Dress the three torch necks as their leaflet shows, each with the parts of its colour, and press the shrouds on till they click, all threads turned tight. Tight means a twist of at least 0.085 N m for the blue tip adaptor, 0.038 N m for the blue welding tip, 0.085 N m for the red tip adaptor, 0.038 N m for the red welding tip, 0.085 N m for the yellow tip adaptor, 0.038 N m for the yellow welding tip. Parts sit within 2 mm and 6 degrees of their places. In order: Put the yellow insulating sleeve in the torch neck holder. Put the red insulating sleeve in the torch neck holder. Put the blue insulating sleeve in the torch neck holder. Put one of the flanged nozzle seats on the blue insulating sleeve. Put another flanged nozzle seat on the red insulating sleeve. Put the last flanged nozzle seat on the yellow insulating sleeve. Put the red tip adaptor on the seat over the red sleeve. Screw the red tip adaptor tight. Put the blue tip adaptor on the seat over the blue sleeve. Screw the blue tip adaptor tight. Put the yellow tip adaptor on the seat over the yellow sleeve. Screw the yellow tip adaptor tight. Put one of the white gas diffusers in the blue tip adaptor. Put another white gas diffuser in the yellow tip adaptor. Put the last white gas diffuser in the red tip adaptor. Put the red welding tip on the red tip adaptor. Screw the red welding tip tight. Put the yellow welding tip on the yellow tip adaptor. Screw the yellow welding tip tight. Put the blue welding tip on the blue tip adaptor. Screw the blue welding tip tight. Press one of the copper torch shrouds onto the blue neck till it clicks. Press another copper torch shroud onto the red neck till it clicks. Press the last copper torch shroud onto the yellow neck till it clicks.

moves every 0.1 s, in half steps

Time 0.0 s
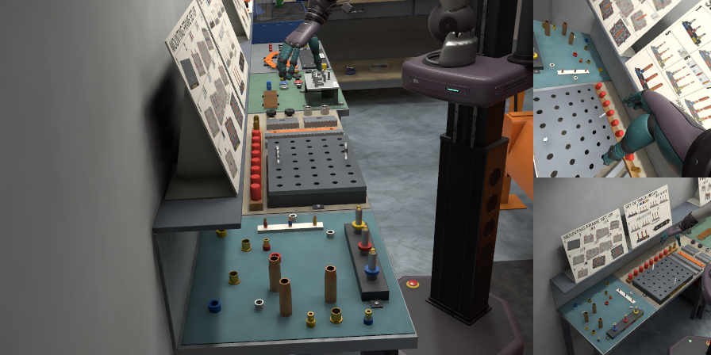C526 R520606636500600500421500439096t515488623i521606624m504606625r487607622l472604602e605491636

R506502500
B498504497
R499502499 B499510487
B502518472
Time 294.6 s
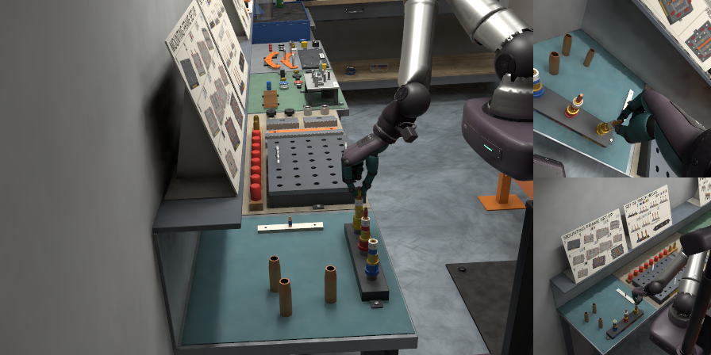C526 R545649535500600500400500499000t514539624i516557626m506545570r490542562l479541556e591534596

Rt503497500i499503500
Rt503495500i500505500
Rt500496500i501504500
Rt494499500i505501500
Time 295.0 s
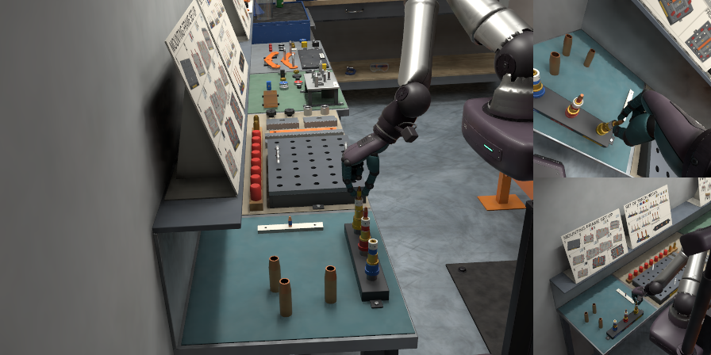C526 R545649534500600500400500499004t516534624i516561626m506545570r490542562l479541556e591534596

Rt490503500i509498500
Rt489505500i509495500
Rt494506499i505494499
Rt501508499i500493499
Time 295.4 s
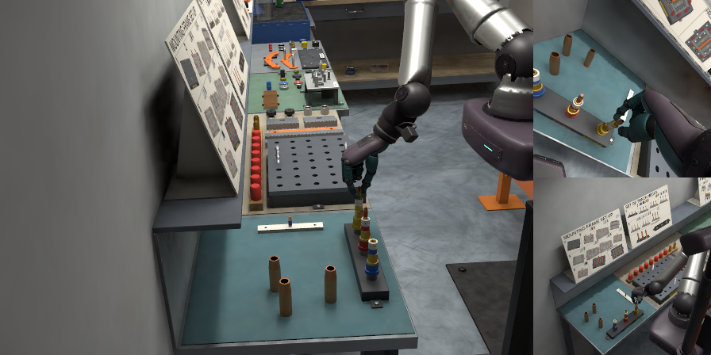C526 R545649534500600500400500499000t505538624i526557626m506545570r490542562l479541556e591534596

Rt507510499i496491498
Rt509509499i496490498
Rt508504499i496494498
Rt508504499
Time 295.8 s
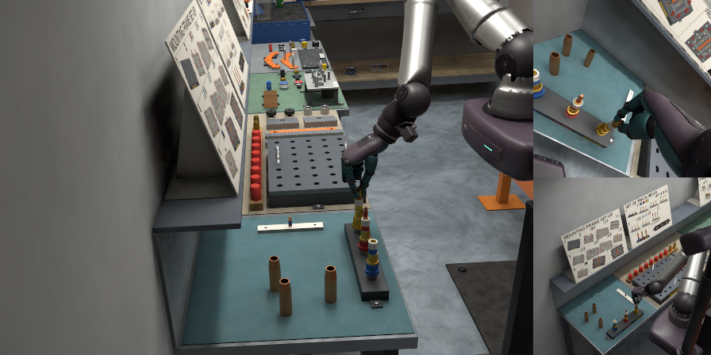C526 R545648534500600500400500499000t509542624i523555626m506545570r490542562l479541556e591533596

Ri497494497
Rt508506498i497493497
Rt508507497
Rt508507497i497491497
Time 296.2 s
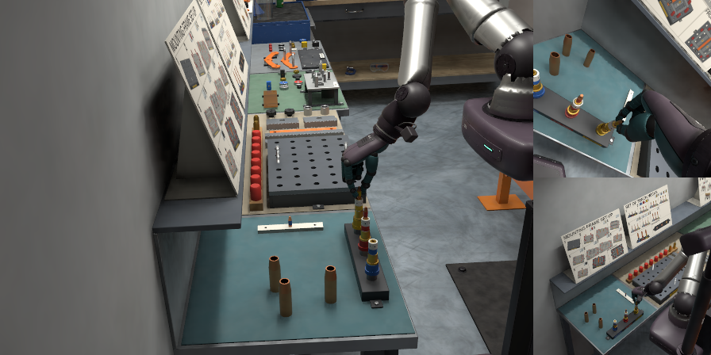C526 R545649534500600500400500499000t510540624i520556626m506545570r490542562l479541556e591534596

Rt508508497
Rt508509497
hold
Rt504497500i499502500
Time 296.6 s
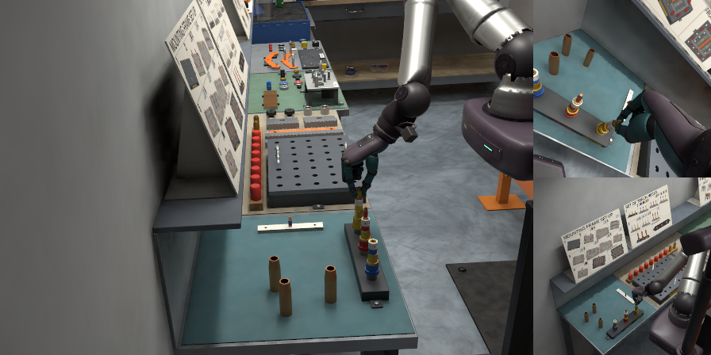C526 R545649535500600500400500499000t514539624i516557626m506545570r490542562l479541556e591534596

Rt504495500i499505500
Rt502495500i499505499
Rt497497500i503503499
Rt491501500i508499500
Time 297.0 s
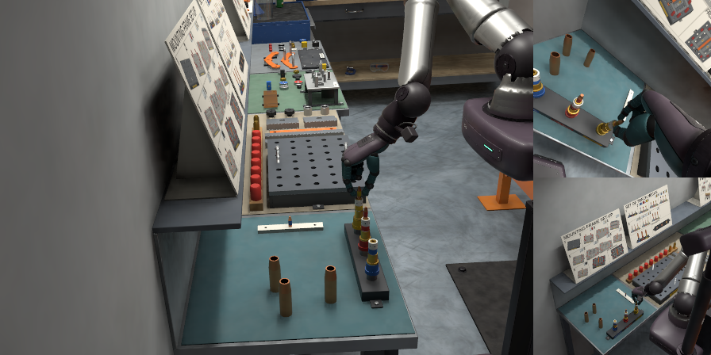C526 R545649534500600500400500499004t515534624i517561625m506545570r490542562l479541556e591534596

Rt489504500i510496500
Rt492506500i507494500
Rt499507499i502493499
Rt505509499i497492498
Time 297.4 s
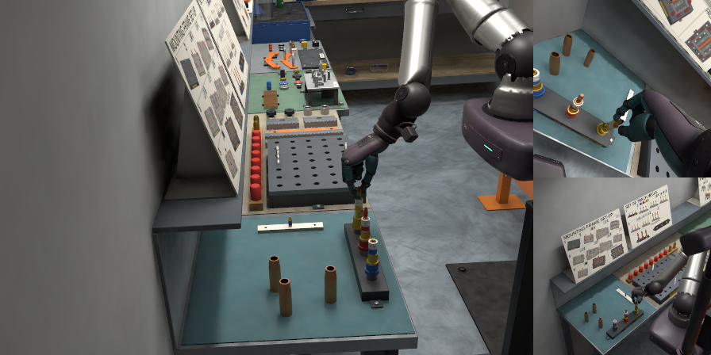C526 R545649534500600500400500499000t506540624i526555625m506545570r490542562l479541556e591534596

Rt508510498i495490497
Rt508505499i496493498
Ri497494498
Rt508505499
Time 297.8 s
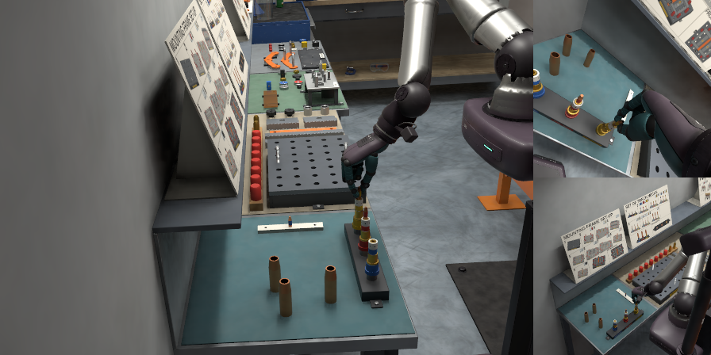C526 R545649534500600500400500499000t509541624i522555626m506545570r490542562l479541556e591534596

Rt508506498i497493497
hold
Rt508507497i497492497
Rt508508497i497491497
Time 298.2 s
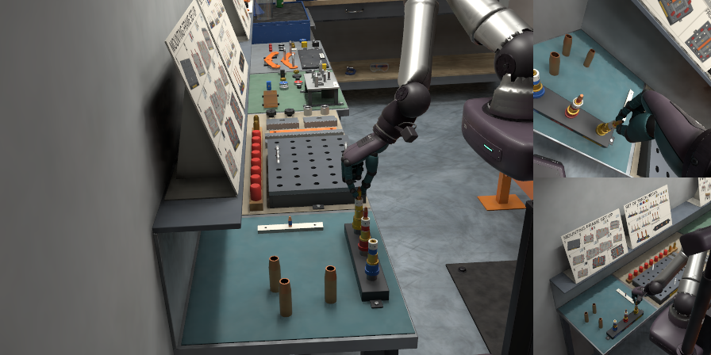C526 R545649534500600500400500499000t511539624i519556626m506545570r490542562l479541556e591534596

Rt508509497
hold
Rt503499500i499501500
Rt503496500i499504500
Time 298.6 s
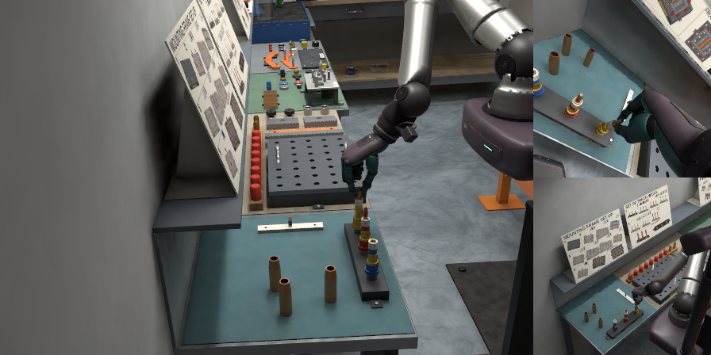C526 R545649535500600500400500499000t514538624i516558626m506545570r490542562l479541556e591534596

Rt503495500i500505500
Rt500496499i502503499
Rt493499500i506501500
Rt489503500i509497500
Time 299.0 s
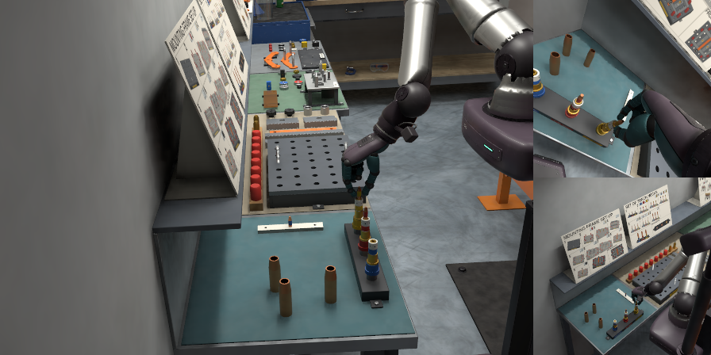C526 R545649534500600500400500499004t513534624i519561626m506545570r490542562l479541556e591534596

Rt489506500i509495500
Rt495507499i504494499
Rt503508499i499492498
Rt508509499i495490498
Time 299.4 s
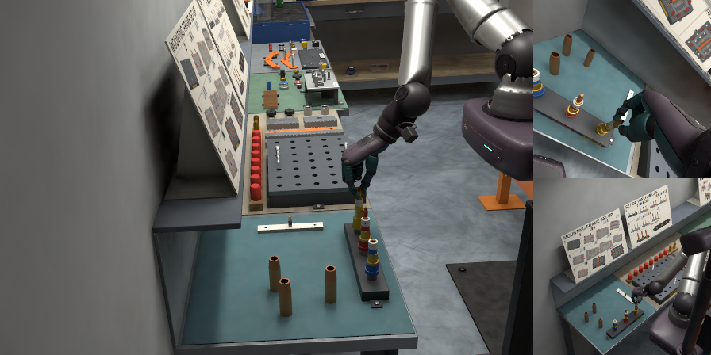C526 R545649534500600500400500499000t506541624i525555625m506545570r490542562l479541556e591534596

Rt510506500i496493499
hold
Rt507504499i497494497
Rt507505498
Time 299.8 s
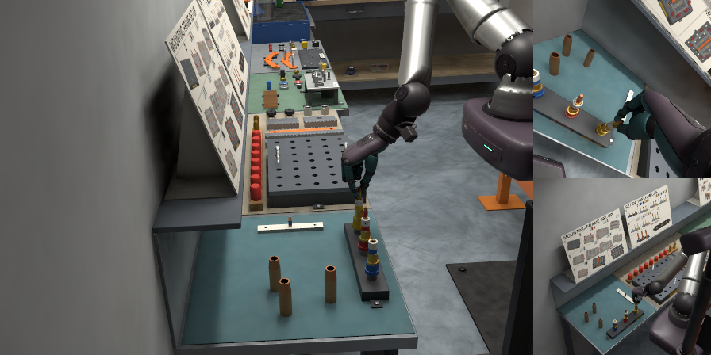C526 R545648534500600500400500499000t510541625i522555626m506545570r490542562l479541556e591533596

Rt508506497i497493496
Rt508507497i497492497
Rt508508497
Ri498491497
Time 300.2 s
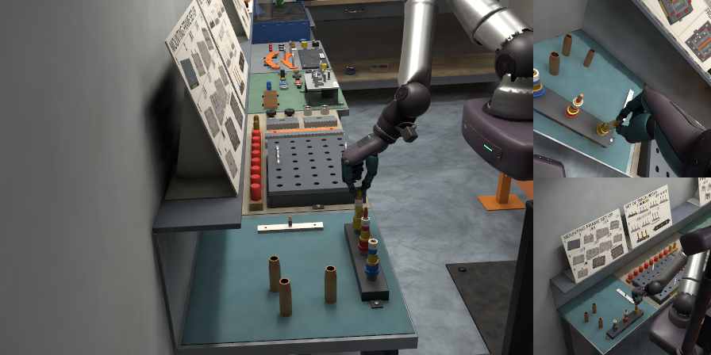C526 R545649534500600500400500499000t512539624i518557626m506545570r490542562l479541556e591534596

Rt507509497
Rt504499500i498500500
Rt504497500i499502500
Rt503495500i499505500
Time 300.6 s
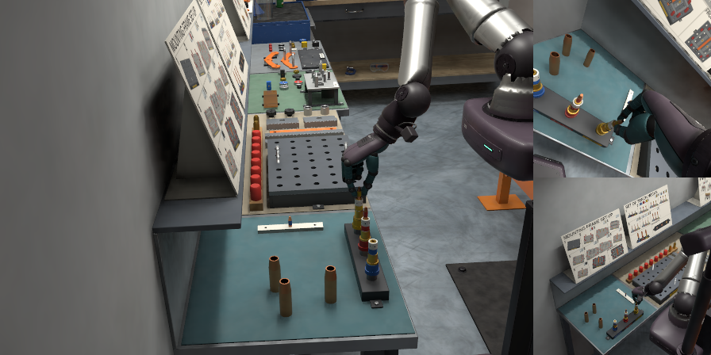C526 R545649534500600500400500499000t516537624i516559626m506545570r490542562l479541556e591534596

Rt501496499
Rt495498500i504502500
Rt490502500i508498500
Rt489505500i510495499
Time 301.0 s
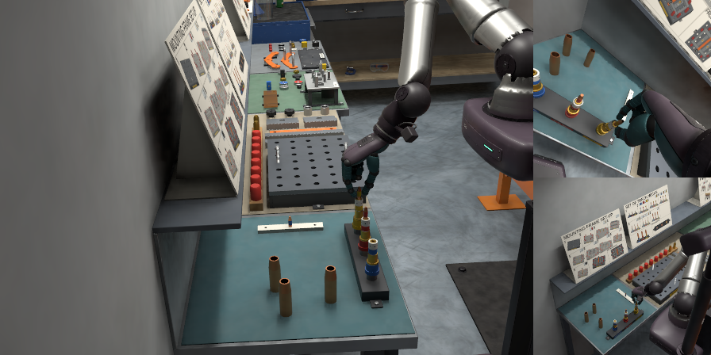C526 R545649534500600500400500499003t510535624i521560626m506545570r490542562l479541556e591534596

Rt493507500i507494499
Rt500508500i501493499
Rt506509499i496491498
Rt509509498i495490497
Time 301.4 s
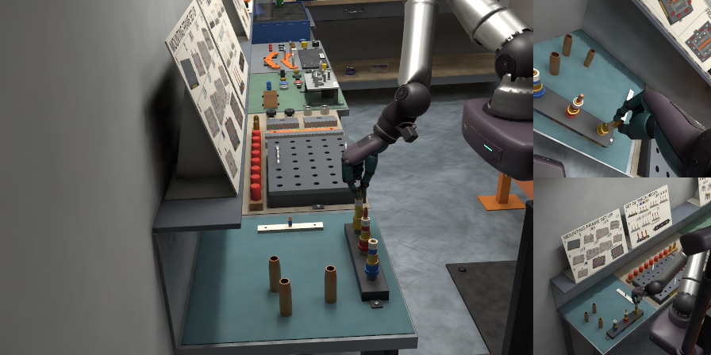C526 R545649534500600500400500499000t508543624i524554625m506545570r490542562l479541556e591534596

Rt508504499i496494498
Rt508504499
hold
Rt508506498i497493497
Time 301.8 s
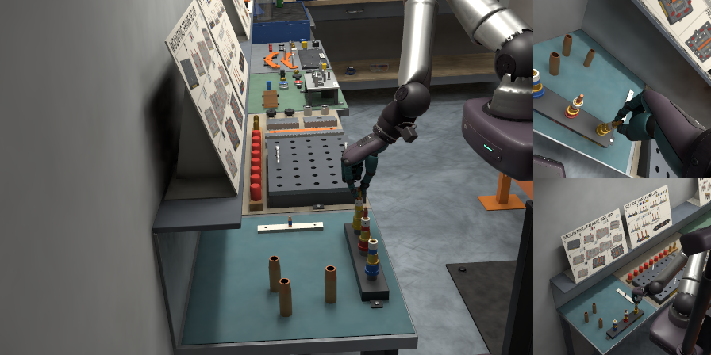C526 R545649534500600500400500499000t509541624i522555626m506545570r490542562l479541556e591534596

hold
Rt509507497i497492497
Rt509508497i498491497
hold
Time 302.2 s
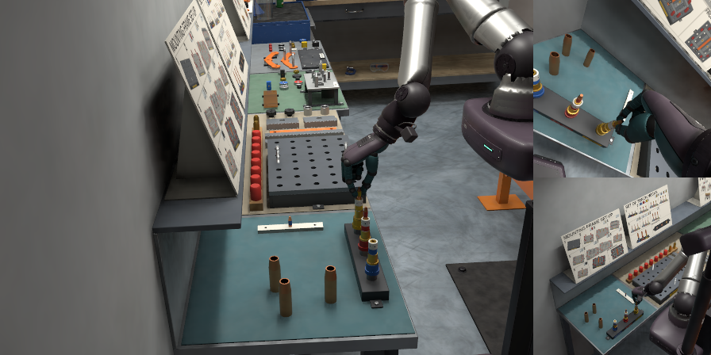C526 R545649535500600500400500499000t513539624i517557626m506545570r490542562l479541556e591534596

hold
Rt503499500i499501500
Rt503495500i499504500
Rt502495500i499505500
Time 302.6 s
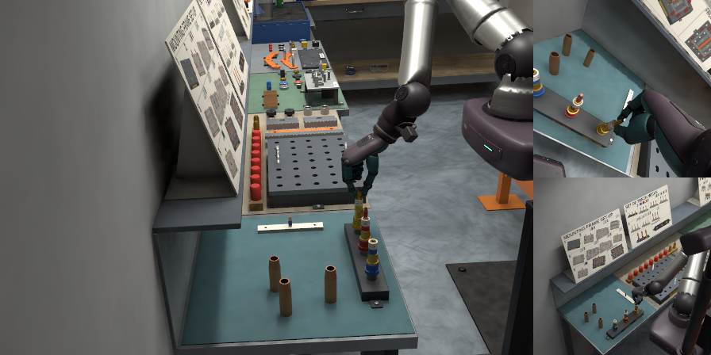C526 R545649534500600500400500499001t516536624i516559626m506545570r490542562l479541556e591534596

Rt498497499i502503499
Rt492500500i507500500
Rt489504500i510497500
Rt490505500i508495500
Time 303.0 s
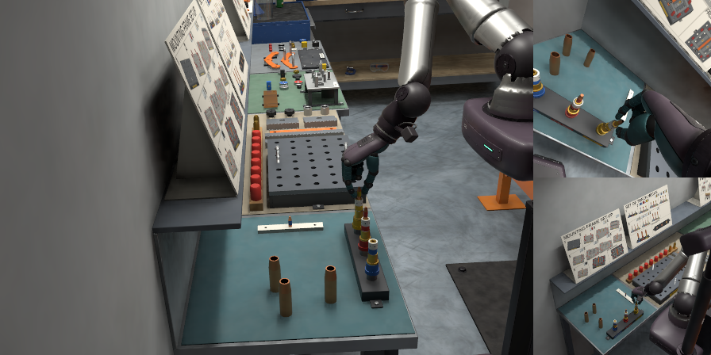C526 R545649534500600500400500499002t508536624i524559626m506545570r490542562l479541556e591534596

Rt497507499i503494499
Rt504509499i498492498
Rt508510499i495490498
Rt509506500i496493499
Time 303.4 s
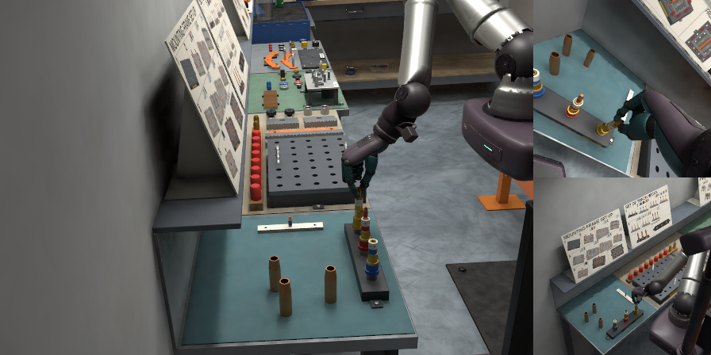C526 R545649534500600500400500499000t508543624i524554625m506545570r490542562l479541556e591534596

Ri497494498
Rt508504498i498494497
Rt508505498i497493497
Ri497493497
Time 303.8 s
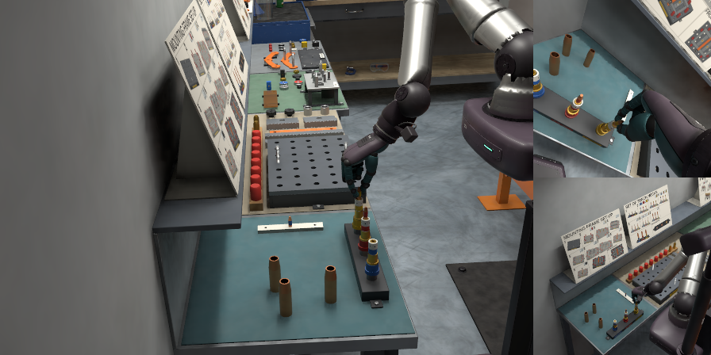C526 R545649534500600500400500499000t510541624i521556626m506545570r490542562l479541556e591533596

Rt508507497i497492496
Rt508508497i497491497
hold
hold
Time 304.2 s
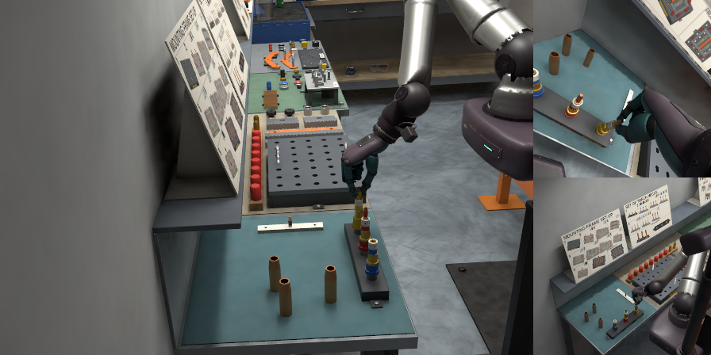C526 R545649535500600500400500499000t513539624i516557626m506545570r490542562l479541556e591534596

Rt504499500i499500500
Rt503496500i499503500
Rt503495500i499505500
Rt500496500i501504499
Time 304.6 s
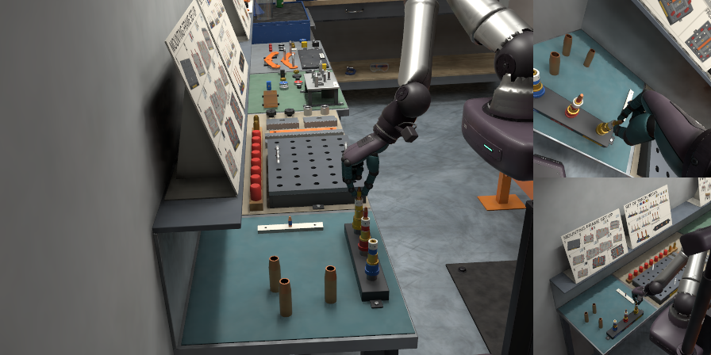C526 R545649534500600500400500499002t516536624i516559626m506545570r490542562l479541556e591534596

Rt494499500i505502500
Rt490503500i509498500
Rt490505500i510495500
Rt495506499i506494499
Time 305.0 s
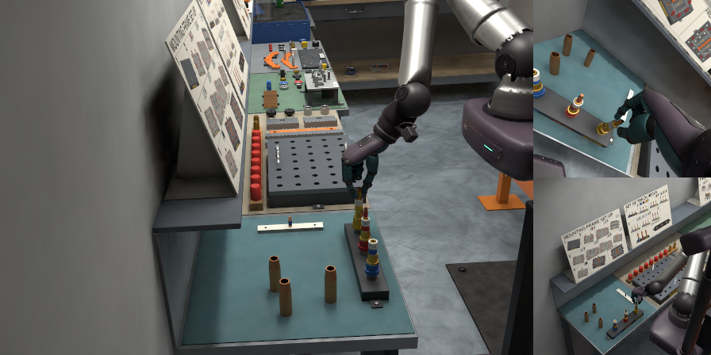C526 R545649534500600500400500499001t507536625i524559626m506545570r490542562l479541556e591534596

Rt502508499i500493498
Rt507509499i496491498
Rt508509499i495490498
Rt508505499i496494498
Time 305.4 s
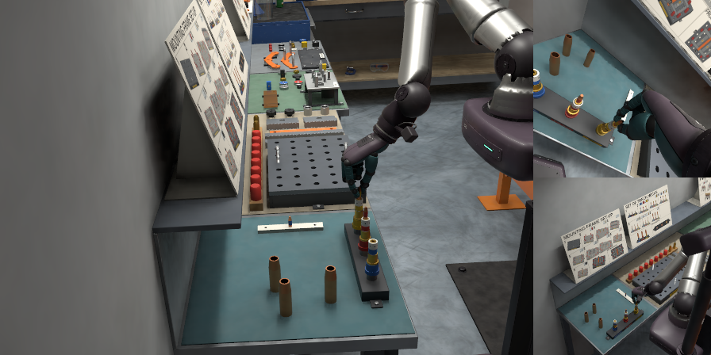C526 R545648534500600500400500499000t508542624i523554626m506545570r490542562l479541556e591533596

hold
Rt508505498i497494497
Rt508506498i497493497
Rt508507497i497492497
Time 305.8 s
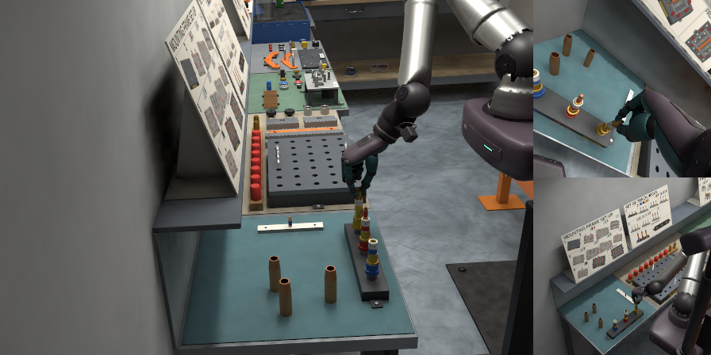C526 R545649534500600500400500499000t511540624i520556626m506545570r490542562l479541556e591534596

Rt508508497i497492497
Rt508509497i498491497
hold
hold
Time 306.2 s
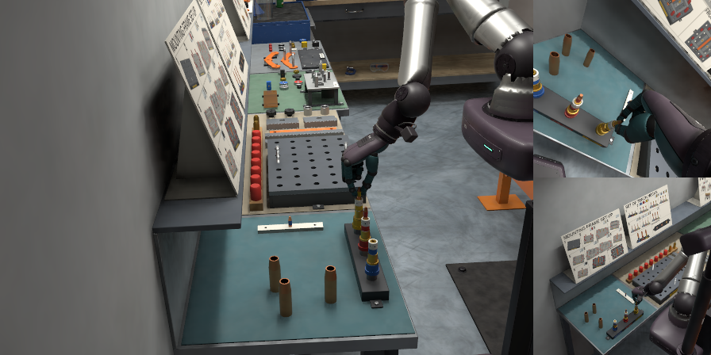C526 R545649535500600500400500499000t514539624i517557626m506545570r490542562l479541556e591534596

Rt503498500i499502500
Rt503495500i499505500
Rt501495500
Rt497497500i503503500
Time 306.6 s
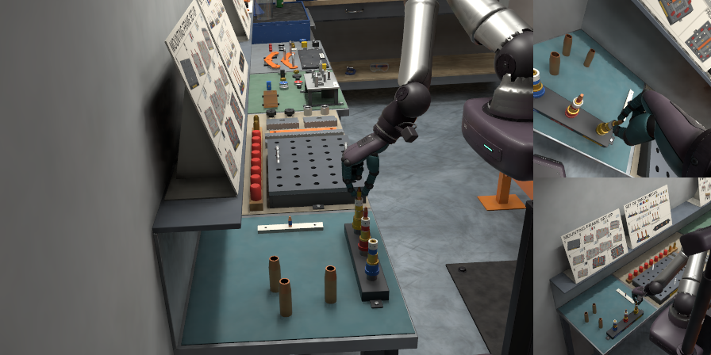C526 R545649534500600500400500499004t517534624i516561626m506545570r490542562l479541556e591534596

Rt491501500i507499500
Rt489505500i510496500
Rt492506499i508494499
Rt498507499i502493499
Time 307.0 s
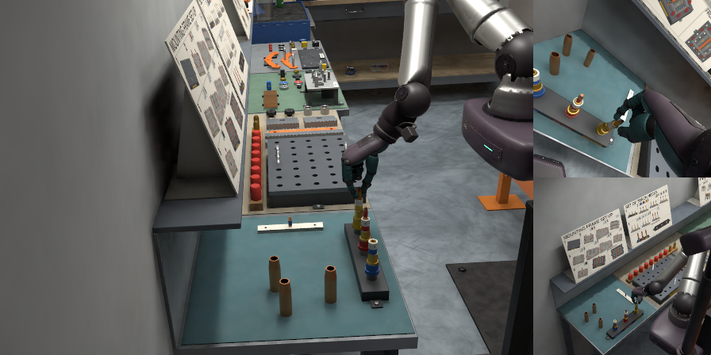C526 R545649534500600500400500499000t506538624i526557626m506545570r490542562l479541556e591534596

Rt505509499i497491498
Rt508510499i495490498
Rt509505499i496493498
Ri497494498
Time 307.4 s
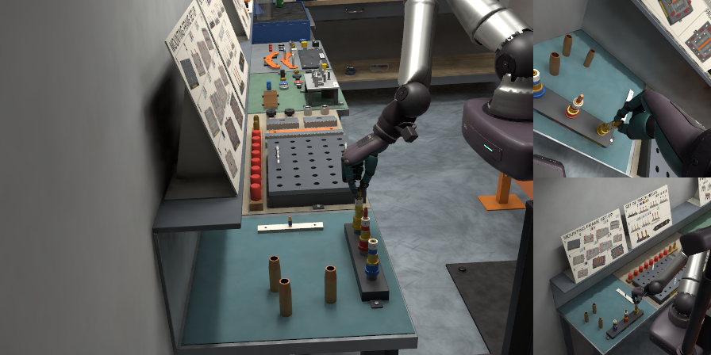C526 R545648534500600500400500499000t509542624i523554626m506545570r490542562l479541556e591533596

Ri497494497
Rt508506498i497493497
Ri497493497
Rt508507497i497492496
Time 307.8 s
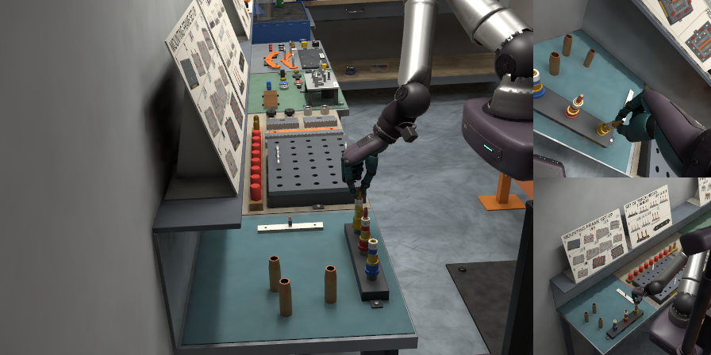C526 R545649534500600500400500499000t510540624i520556626m506545570r490542562l479541556e591534596

Rt509508497
hold
Ri500490497
Rt504499500i499501500
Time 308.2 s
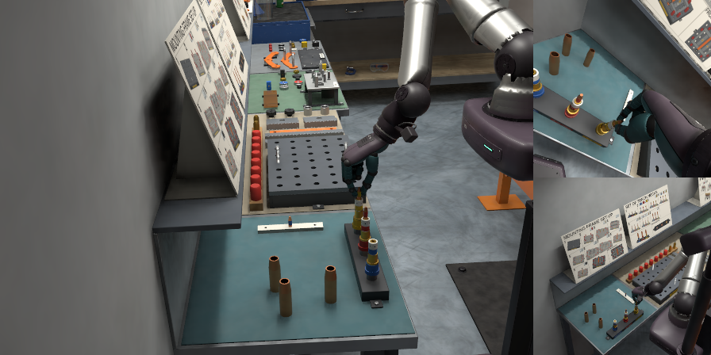C526 R545649535500600500400500499000t514539624i517557626m506545570r490542562l479541556e591534596

Rt503496500i498504500
Rt503495500i499504500
Rt499497500i501503500
Rt493499500i506501500
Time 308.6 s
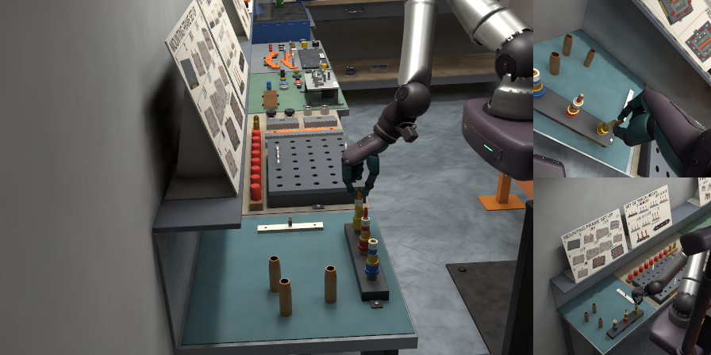C526 R545649534500600500400500499004t516534624i516561626m506545570r490542562l479541556e591534596

Rt489503500i509497500
Rt489505500i509495500
Rt496507500i505494500
Rt503508499i499492498
